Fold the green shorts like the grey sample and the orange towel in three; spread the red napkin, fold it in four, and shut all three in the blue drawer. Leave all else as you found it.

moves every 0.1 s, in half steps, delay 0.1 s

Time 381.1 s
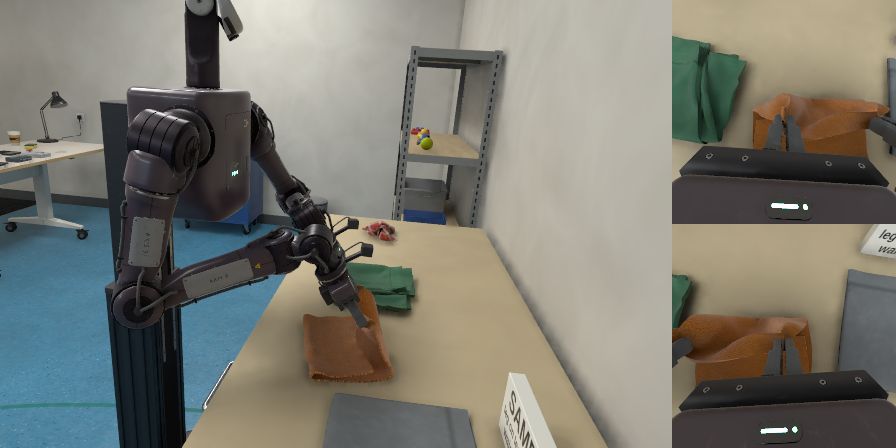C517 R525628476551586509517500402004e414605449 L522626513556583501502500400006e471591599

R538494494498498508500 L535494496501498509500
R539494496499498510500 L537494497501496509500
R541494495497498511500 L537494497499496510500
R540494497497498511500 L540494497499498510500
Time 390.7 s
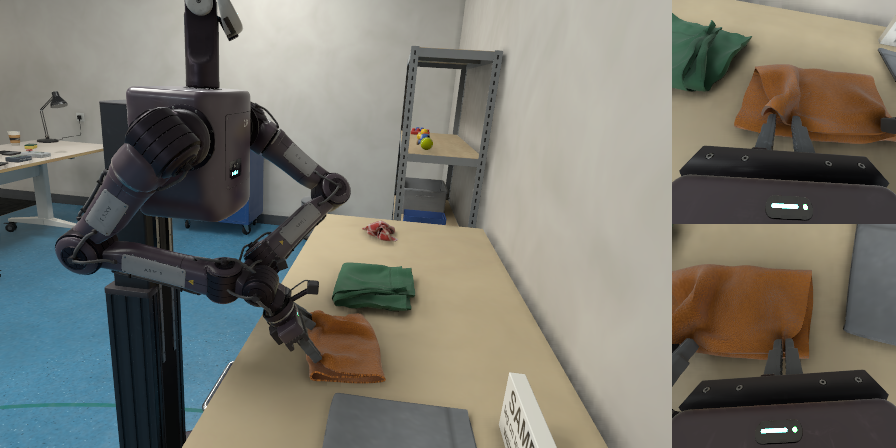C517 R499647470557582512521500402004e379589470 L496648509584554505506500400022e501576567

L498496501479500503500
L497496499474500504500
L499496498476500503500
L503496498487500501500
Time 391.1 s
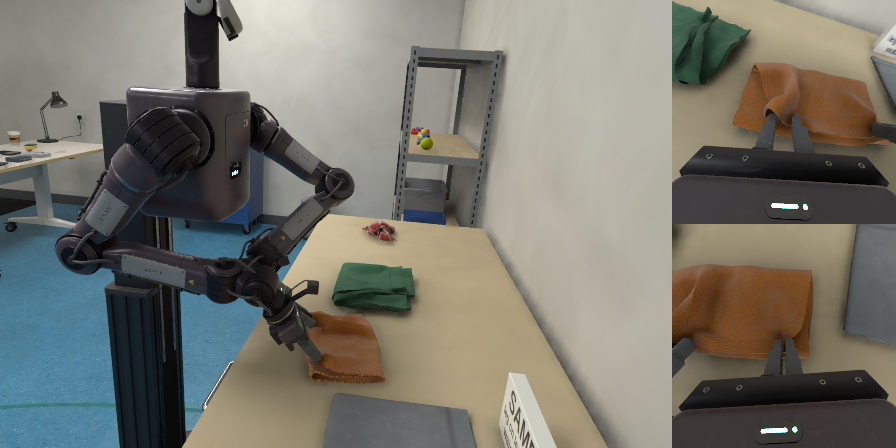C517 R499647470557582512521500402004e379589470 L495647509583556497506487401022e504571566

L508498498
L515500498
L517500497
L511500498
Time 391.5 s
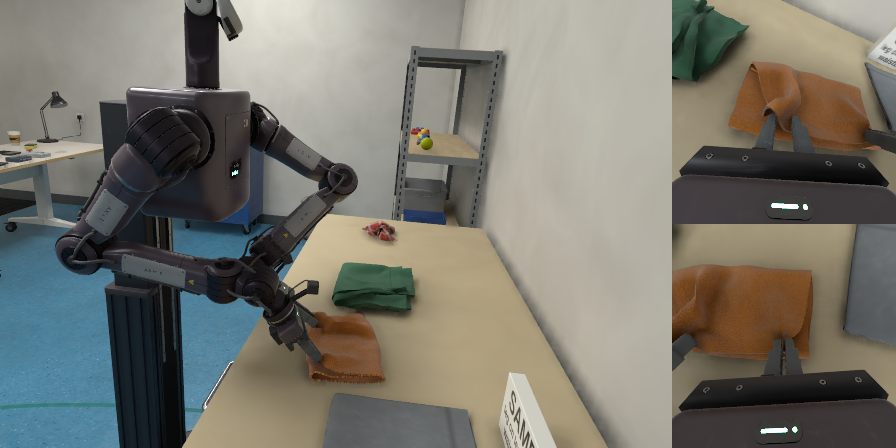C517 R499647470557582512521500402004e379589470 L498647509583556494506481402022e506568566

hold
hold
L497498502
L498500513504500500500
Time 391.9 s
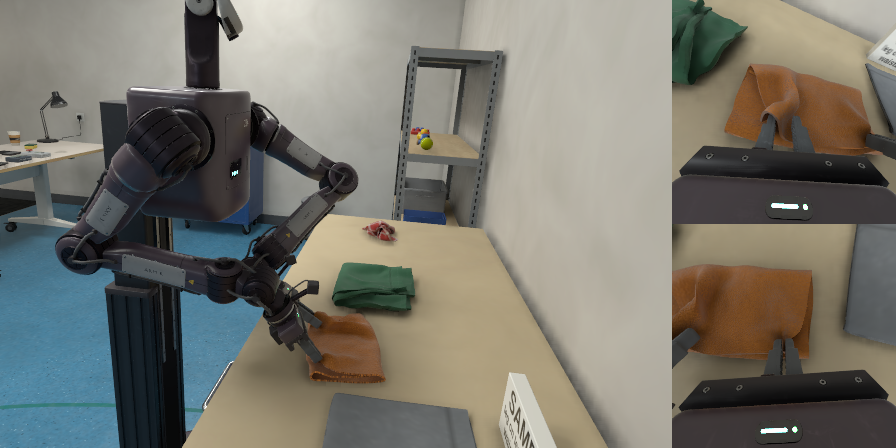C517 R499647470557582512521500402004e379589470 L499647508583556494506481402022e506568567

L498500524508500498500
L497500530509500499500
L497500530509500499500
L496502533508498498500
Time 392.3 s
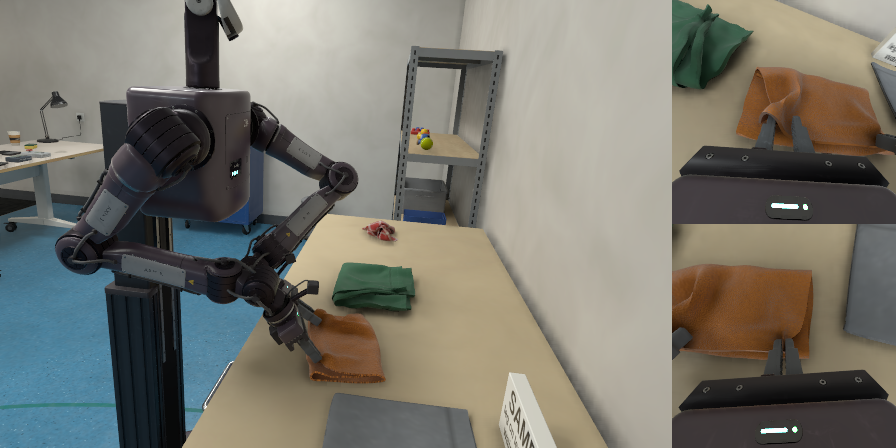C517 R499647470557582512521500402004e379589470 L499647513583556497506486401022e506568569

L496502533508498498500
L495500531509500499500
L495500531509500499500
L495502531508500498500
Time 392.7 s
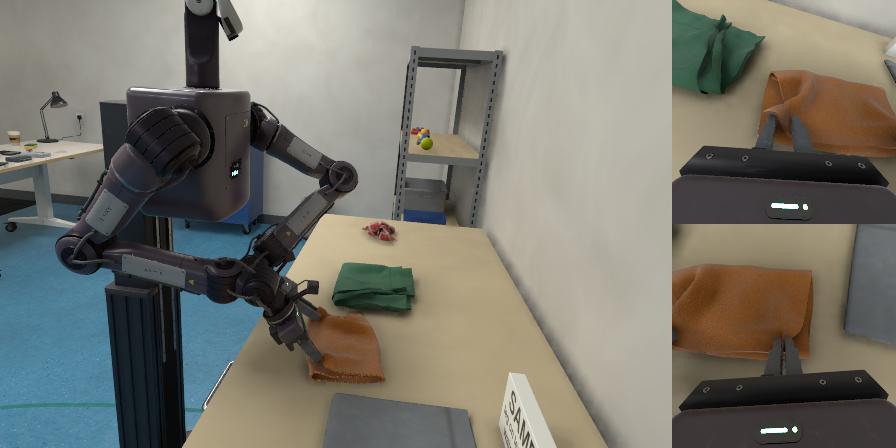C517 R499647470557582512521500402004e379589470 L498648520583555501506492401022e506567572

L495500531506500499500
L496500528504500500500
L497500527
L499500526502500499500
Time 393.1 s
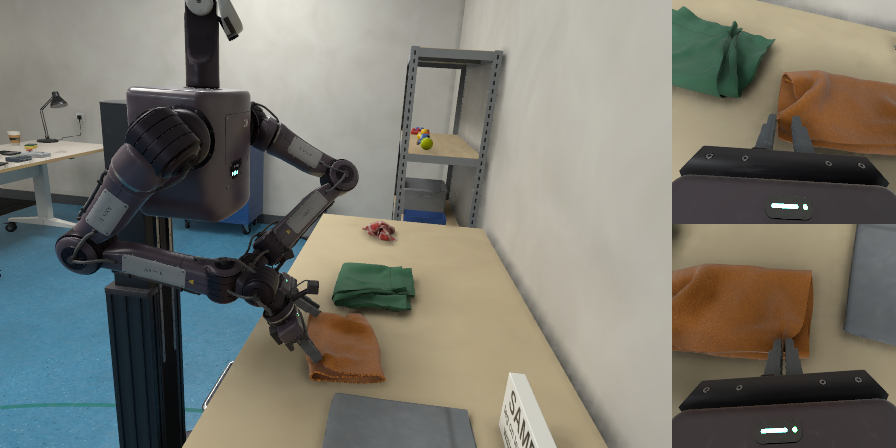C517 R499647470557582512521500402004e379589470 L498648526584555503506497400022e506566574

L498500524
L498500524503500501500e497498515
L498498524504500500500e498498520
L495498524e497500515
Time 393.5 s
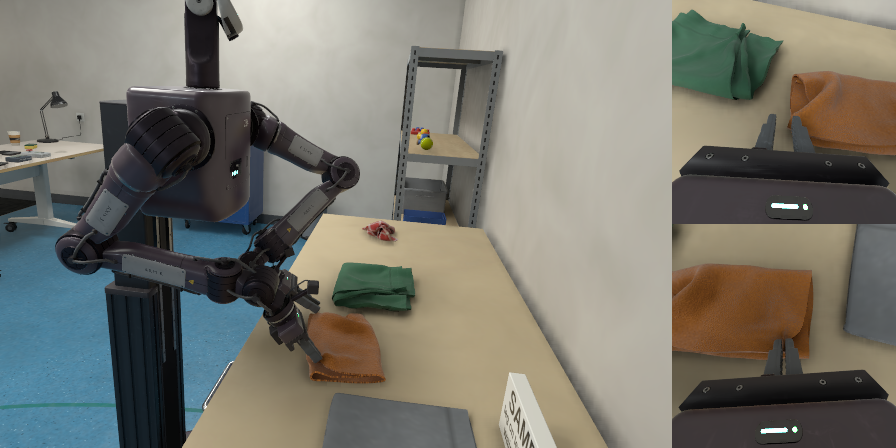C517 R499647470557582512521500402004e379589470 L498648532584555504506498400022e507564576

L495498524e497500518
L495496524501498502500e499494522
L493492523500498504500e499490526
L491486519500500507500e500486528
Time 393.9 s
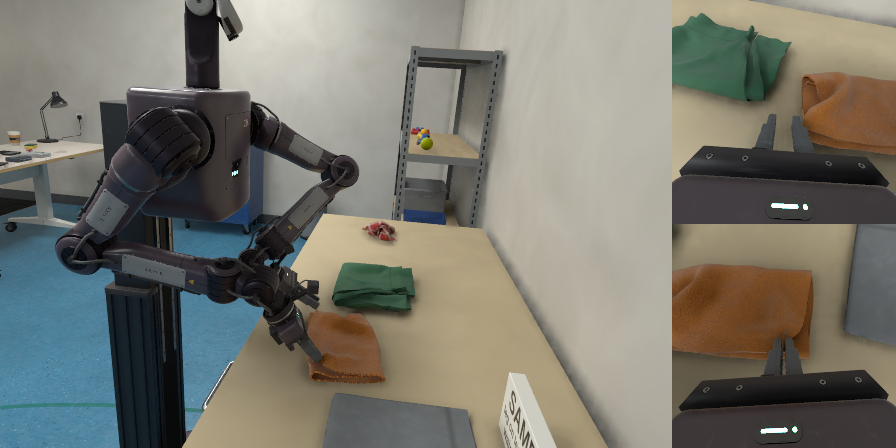C517 R499647470557582512521500402004e379589470 L497648537584555505506500400022e507564580

L488482514500500507500e500486523
L485482511500500504500e499490519
L484482505500500504500
L484482500
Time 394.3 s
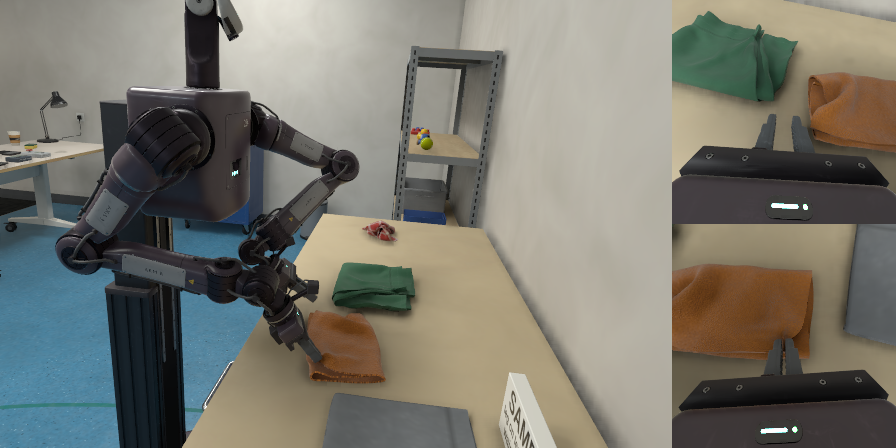C517 R499647470557582512521500402004e379589470 L495645541581559505506500400022e507561585

L483480503499500503500
L480480502500500504500
L482482501500500504500
L489488502
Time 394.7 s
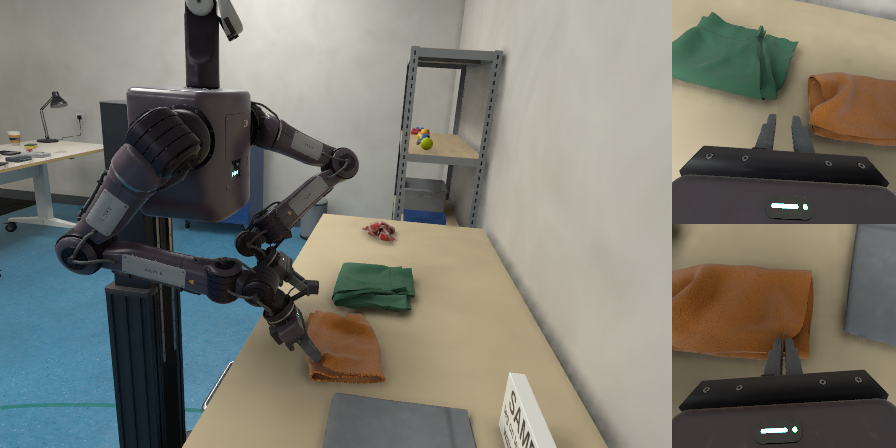C517 R499647470557582512521500402004e379589470 L491640541579561505506500400022e506560588

hold
hold
hold
hold
R500498496502500499510
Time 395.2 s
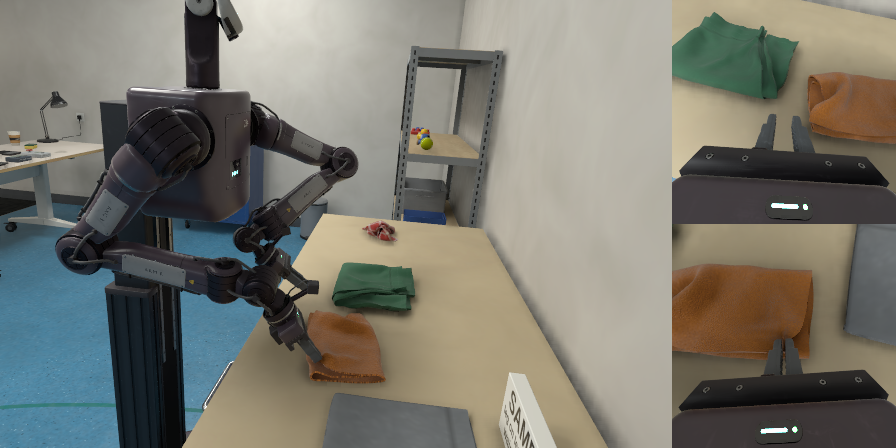C517 R499647470556582512521500402004e379589470 L490639542578562505506500400022e506559589

R499498491502500499513
R500500488
R501500486499500498528
R500500484
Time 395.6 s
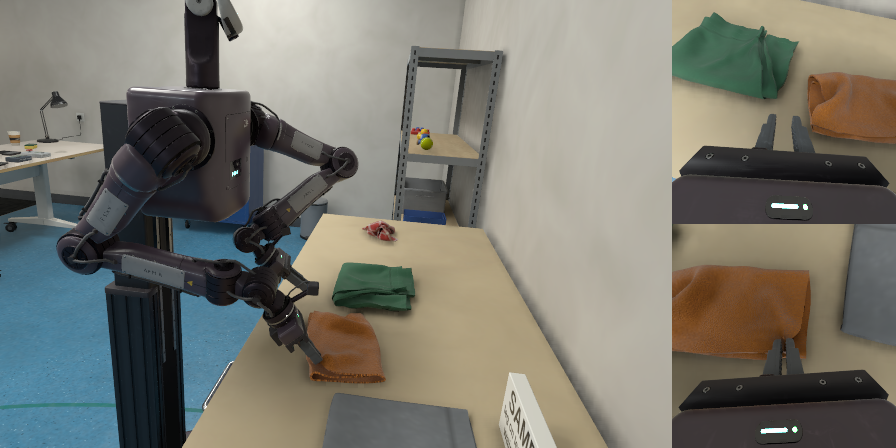C517 R500647469557581512521500402013e379589470 L490639542578562505506500400022e506560589

R498500480500500500519
R499500479
R499500479
R499500482
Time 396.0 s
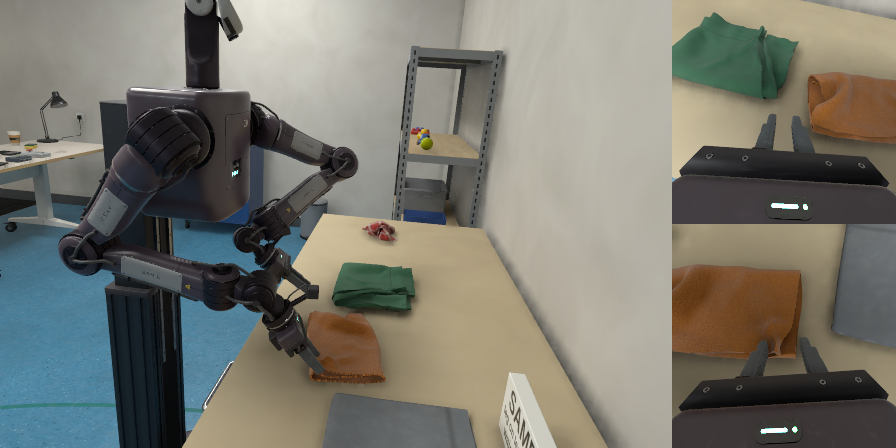C517 R500647465557581512521500402047e380590470 L490639542578562505506500400022e506560589

R500498484500500500503
R500498484
R499496487
R494488490
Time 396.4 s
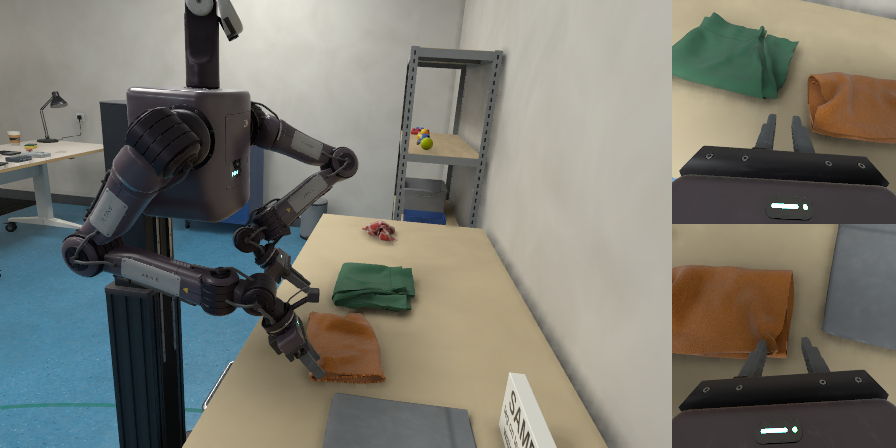C517 R500647461557581512521500402050e382591470 L490639542578562505506500400022e506560589

R488480491
R483476494
R480472498
R478472499501508497500
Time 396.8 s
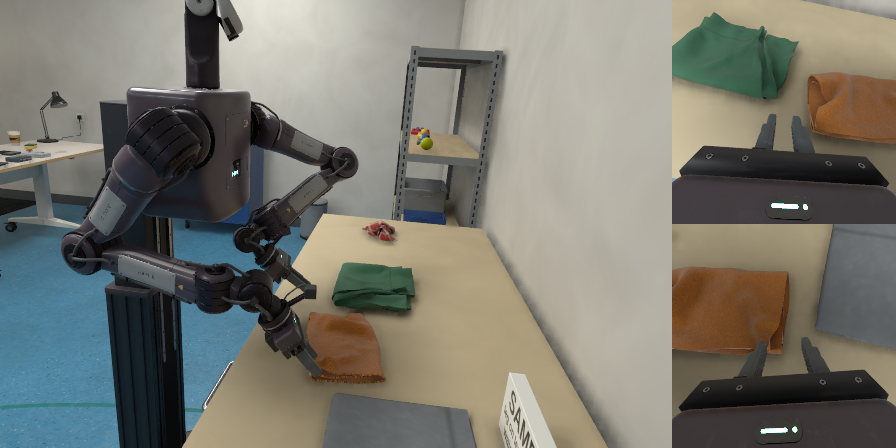C517 R498644459557581512521500402050e380589471 L490639542578562505506500400022e506560589

R478476502500514493500e461464500 L497500499
R474476504500516493500e452458486
R471476506500518493500e456454496
R467478508502518492500e459448513
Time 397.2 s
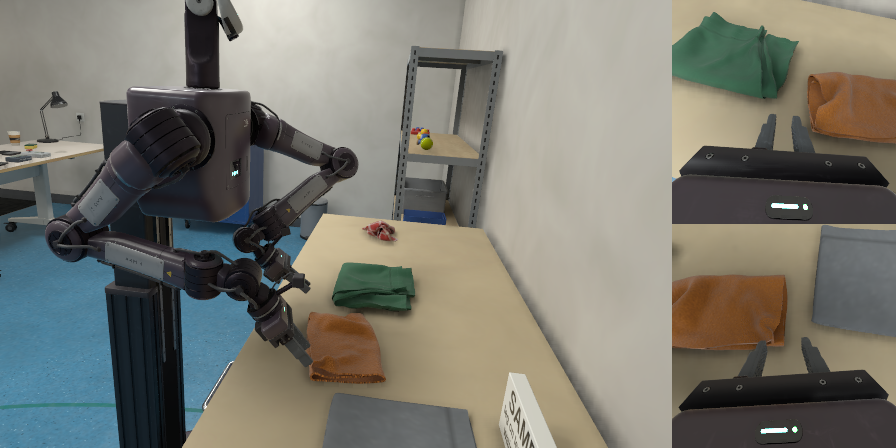C517 R493638459561579507512500401050e372582471 L490639542578562505506500400022e506560589

R466480506500516493500e463448508
R479488503500510496500e478468499
hold
hold
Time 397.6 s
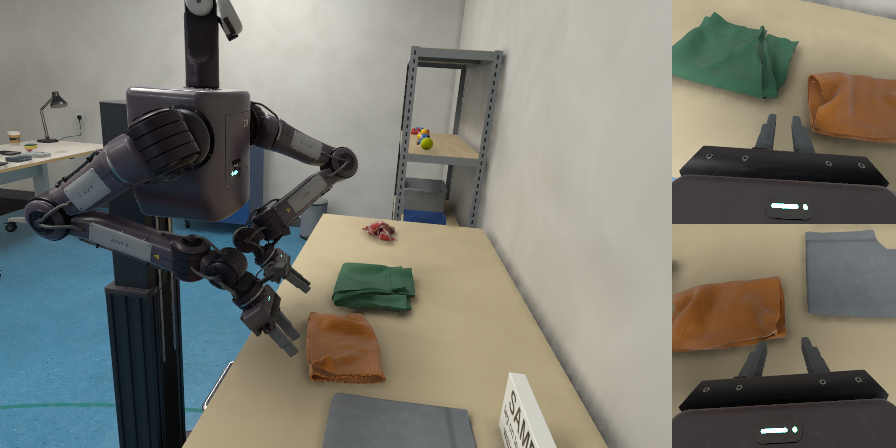C517 R487634461565576501501500400050e364572472 L490639542578562505506500400022e506560589

hold
hold
Re498504480
Re495506464
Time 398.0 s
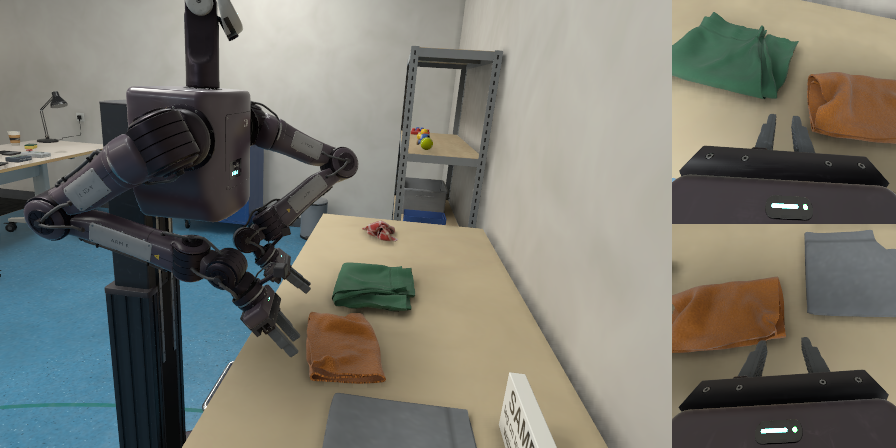C517 R488634461565576501501500400050e364572472 L490639542578562505506500400022e506560589

hold
R499498498
hold
hold
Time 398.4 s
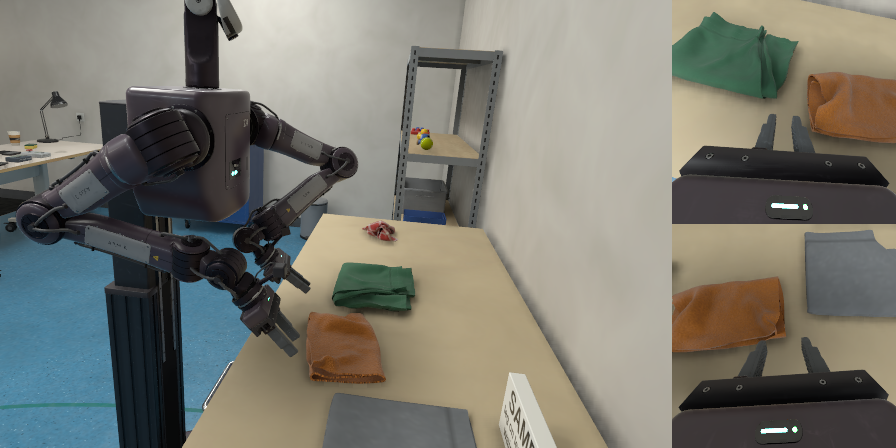C517 R487634460565576501501500400050e364573467 L490639542578562505506500400022e506560589

hold
hold
B499501500
B496507500
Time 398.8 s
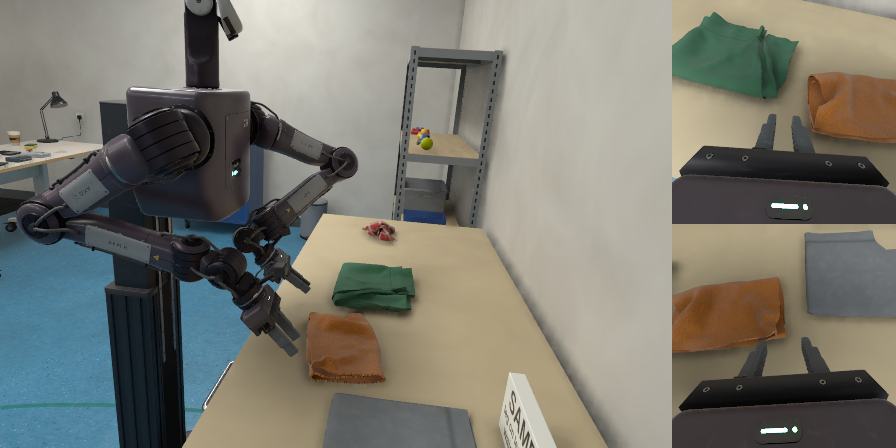C517 R488634461565576501501500400050e364573467 L490639542578562505506500400022e506560589

B490518500
B484530500
B478540500
B474547500
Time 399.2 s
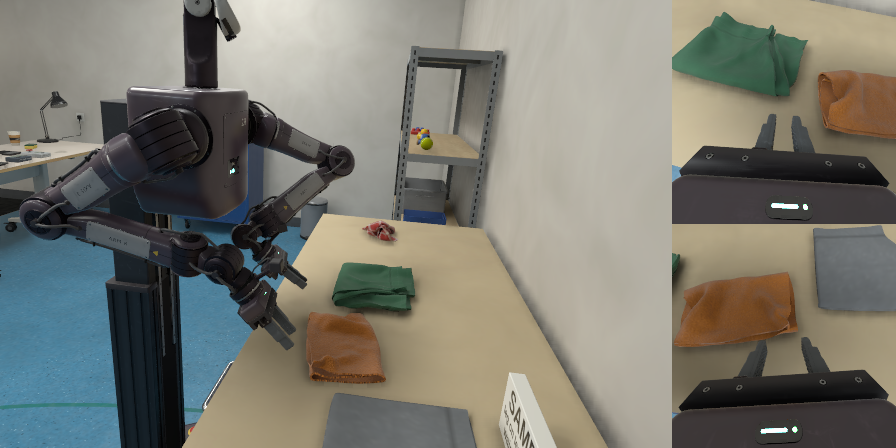C517 R484634470565576501501501400050e361572475 L486639551578562505506500400022e503560596

B472552500
B471553501
B472551501
B475546500
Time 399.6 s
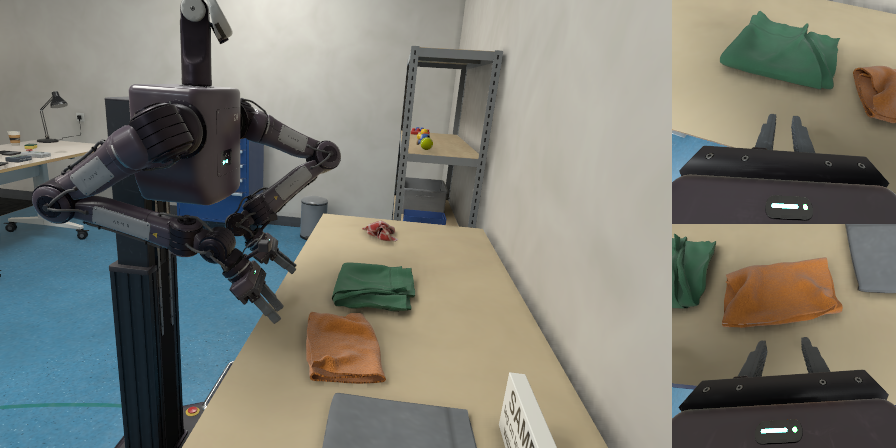C517 R474634496565576501501500400050e352572499 L476639577578562505507500400022e494560620

B479540500
B483531500
B489519500
B495508500
